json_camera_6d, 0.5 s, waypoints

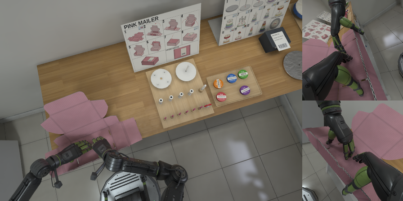R -267 271 976, -13 36 92, -70 -69 17, 96, tips 14 -12 123, 21 106 124, 4 106 125, -12 107 122, -28 104 102. L -382 290 998, 3 18 98, -84 54 -7, 96, tips 15 14 121, 21 -104 125, 4 -105 125, -13 -105 121, -28 -102 104. Base. Camera 1050, 0 -22 -97
{"right": {"position": [-0.267, 0.271, 0.976], "rotation": [-0.701, 0.626, -0.342, -0.701, -0.693, 0.167], "gripper": 0.096, "thumb": [0.014, -0.012, 0.123], "index": [0.021, 0.106, 0.124], "middle": [0.004, 0.106, 0.125], "ring": [-0.012, 0.107, 0.122], "little": [-0.028, 0.104, 0.102]}, "left": {"position": [-0.382, 0.290, 0.998], "rotation": [0.545, 0.821, -0.170, -0.838, 0.542, -0.071], "gripper": 0.096, "thumb": [0.015, 0.014, 0.121], "index": [0.021, -0.104, 0.125], "middle": [0.004, -0.105, 0.125], "ring": [-0.013, -0.105, 0.121], "little": [-0.028, -0.102, 0.104]}, "base": [0.000, 0.000, 0.000]}

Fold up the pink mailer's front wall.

{"right": {"position": [-0.265, 0.281, 0.991], "rotation": [-0.721, 0.605, -0.338, -0.692, -0.648, 0.317], "gripper": 0.096, "thumb": [0.014, -0.009, 0.123], "index": [0.021, 0.106, 0.124], "middle": [0.004, 0.106, 0.125], "ring": [-0.012, 0.107, 0.122], "little": [-0.028, 0.105, 0.102]}, "left": {"position": [-0.385, 0.297, 1.010], "rotation": [0.536, 0.824, -0.184, -0.844, 0.527, -0.100], "gripper": 0.096, "thumb": [0.013, 0.014, 0.121], "index": [0.021, -0.105, 0.125], "middle": [0.005, -0.101, 0.126], "ring": [-0.013, -0.105, 0.121], "little": [-0.028, -0.103, 0.104]}, "base": [0.000, 0.000, 0.000]}
